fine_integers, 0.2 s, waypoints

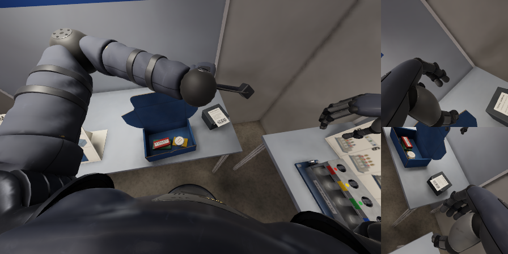R 361 -368 356, 0 0 -100, 50 87 0, 40, tips 15 19 124, 21 74 125, 4 74 125, -12 75 122, -27 77 109. L 485 11 349, 38 0 -93, -93 0 -38, 52, tips 14 -13 125, 24 -80 126, 6 -80 126, -10 -40 66, -22 -39 59. Base. Camera 118 11 668, 51 8 -86, 16 -99 0
36082,-36841,35621,-8109,-30328,6,4012,1473,1906,12413,2094,7412,12503,405,7423,12518,-1246,7471,12190,-2742,7726,10915,48499,1150,34938,-20101,20135,-3953,5235,1447,-1298,12455,2409,-8039,12564,634,-8028,12565,-955,-3989,6589,-2166,-3938,5933,0,0,0

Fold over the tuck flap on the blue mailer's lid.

36044,-36861,35631,-8118,-30340,-2,3974,1417,1810,12404,2069,7486,12574,410,7358,12530,-1247,7545,12133,-2746,7729,10912,48460,1126,34956,-20096,20126,-3950,5282,1447,-1308,12457,2401,-8094,12560,631,-8034,12561,-957,-3981,6587,-2159,-3971,5786,48,9,1946
